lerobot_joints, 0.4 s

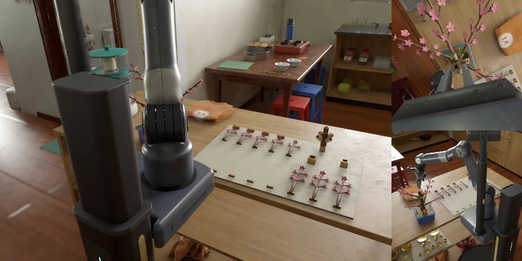R joints -37 32 72 9 66 137, 462 345 1097, 5 23 -97, 97 -22 0, 25. Torso joints 543. Base. Camera -543 -474 1449, 76 48 -44, 52 -85 -3
{"j1.pos": -37.0, "j2.pos": 32.0, "j3.pos": 71.5, "j4.pos": 9.4, "j5.pos": 66.2, "j6.pos": 136.9, "grip.pos": 23, "t1.pos": 543.4, "forward.pos": 0.0, "left.pos": 0.0, "turn_left.pos": 0.0}

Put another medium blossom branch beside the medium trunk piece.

{"j1.pos": -27.9, "j2.pos": 22.3, "j3.pos": 81.9, "j4.pos": 5.5, "j5.pos": 69.6, "j6.pos": 139.8, "grip.pos": 23, "t1.pos": 543.3, "forward.pos": 0.1, "left.pos": 0.1, "turn_left.pos": 0.0}
